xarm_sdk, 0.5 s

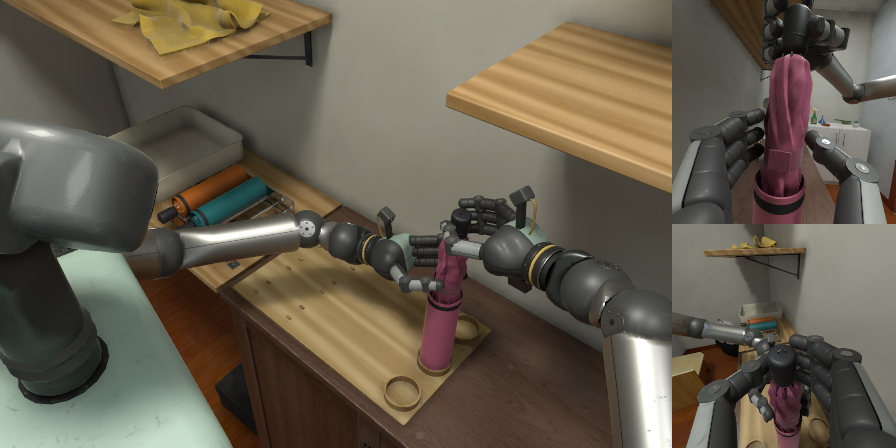R 593 65 372, 7 97 -24, 100 -6 4, 22, tips 0 -22 144, 23 15 146, 0 18 146, -23 19 146. L 594 76 253, 22 -94 27, -97 -23 0, 46, tips 0 33 145, 23 -30 147, 0 -31 147, -23 -30 147. Base. Camera 94 -343 901, 42 63 -65, 82 -57 -2
right.set_servo_cartesian([593.3, 65.2, 371.9, 170.4, -76.0, 95.9])
right.set_gripper_position(149)
right.move_thumb(0.0, -22.0, 143.7)
right.move_index(23.0, 14.7, 145.9)
right.move_middle(0.0, 17.8, 146.1)
right.move_ring(-23.0, 18.7, 146.4)
left.set_servo_cartesian([594.2, 76.4, 253.2, -0.3, -74.4, 103.5])
left.set_gripper_position(311)
left.move_thumb(0.0, 33.0, 144.6)
left.move_index(23.0, -30.3, 147.0)
left.move_middle(0.0, -30.7, 146.6)
left.move_ring(-23.0, -30.4, 146.7)
base.move(0.0, 0.0, 0.0)

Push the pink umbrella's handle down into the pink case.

right.set_servo_cartesian([592.9, 64.3, 310.8, 170.7, -76.1, 95.6])
right.set_gripper_position(46)
right.move_thumb(0.0, -15.9, 141.7)
right.move_index(23.0, 12.2, 145.1)
right.move_middle(0.0, 13.6, 144.9)
right.move_ring(-23.0, 13.0, 145.3)
left.set_servo_cartesian([594.0, 77.4, 226.5, -3.6, -81.9, 106.3])
left.set_gripper_position(488)
left.move_thumb(0.0, 46.8, 144.9)
left.move_index(23.0, -43.6, 147.0)
left.move_middle(0.0, -43.6, 146.6)
left.move_ring(-23.0, -43.3, 146.7)
base.move(0.1, 0.0, 0.0)
